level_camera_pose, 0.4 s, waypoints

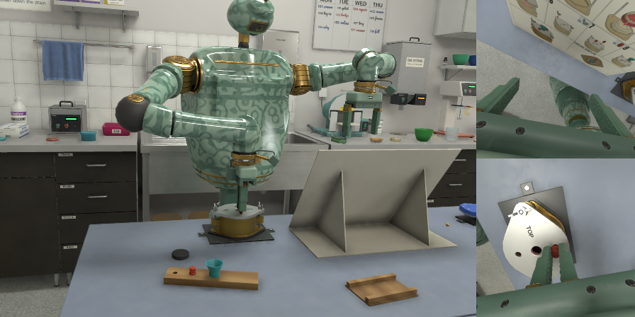R 24 348 1022, 0 100 0, 24 0 -97, 12. L 391 148 1200, 0 100 0, -87 0 -49, 110. Base. Camera 443, 1 20 98, 100 -4 0
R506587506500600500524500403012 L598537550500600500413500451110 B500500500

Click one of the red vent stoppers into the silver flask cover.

R506591506500600500524500403007
